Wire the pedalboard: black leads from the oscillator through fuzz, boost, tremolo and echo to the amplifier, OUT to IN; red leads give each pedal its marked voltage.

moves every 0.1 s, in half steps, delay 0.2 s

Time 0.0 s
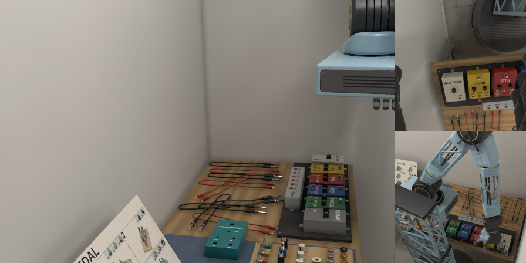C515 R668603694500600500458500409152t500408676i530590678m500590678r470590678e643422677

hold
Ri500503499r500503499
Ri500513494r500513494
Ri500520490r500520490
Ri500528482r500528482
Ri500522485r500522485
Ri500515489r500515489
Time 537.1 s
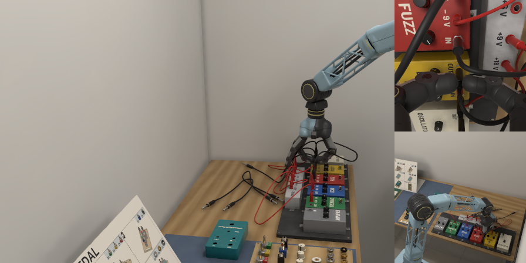C515 R602658687501600506406499535004t500485659i530595676m500513661r470595675e655530601

hold
hold
R501518502
hold
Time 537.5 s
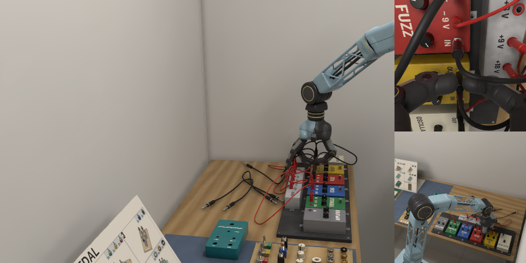C515 R602660687501600506406499535004t500485659i530595676m500513660r470595675e655530601

R500512504
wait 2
R500504504t500523483i500501500m500465473
R500498504t500516489i500510495m500475483r500509496
Rt500504496i500520489m500493495r500519490
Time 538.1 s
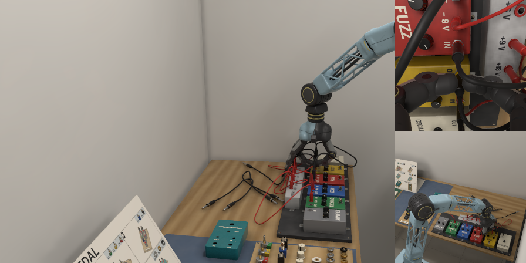C515 R602661687501600506406499535004t500485659i530595676m500513661r470595675e654530601

R502494504t500497498i500522486m500504499r500524486
R502482504t500496498i500519487m500505499r500519487
R502468504t500496499i500513490m500506500r500513490
R499460503t500497500m500504500
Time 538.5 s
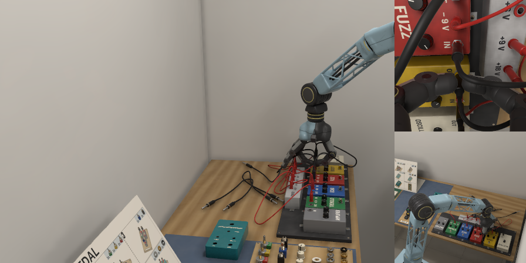C515 R602661687501600505406499535005t500484659i530612667m500512660r470612667e655530601

R496454502t500499500m500501500
R498440501
R497426503m500499500
R497422503
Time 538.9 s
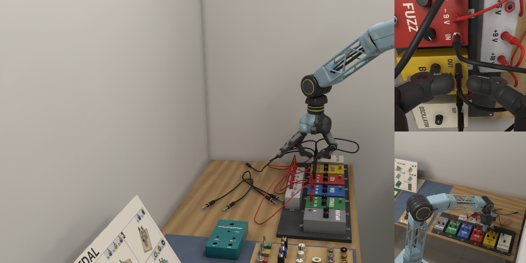C515 R602653688501600506406499535014t500481657i530624658m500518660r470624658e658529599

R497420503
R497422503
R497424503
R497430503
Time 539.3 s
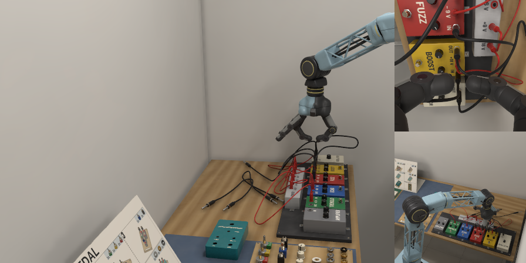C515 R601636688500600506406498535013t500480657i530624657m500517660r470624657e663526596

R497436503
R499450503
R499466503
R501482502
